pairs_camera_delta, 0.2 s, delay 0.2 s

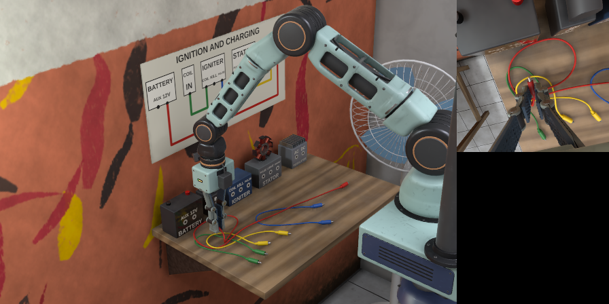R -30 189 1671, 5 89 46, 69 -36 63, 10. Base. Camera 986, -5 -89 -46

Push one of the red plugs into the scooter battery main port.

position x=-33 y=-13 z=+27 grip=-10 | base forward=+0 left=+0 turn_left=+0.0
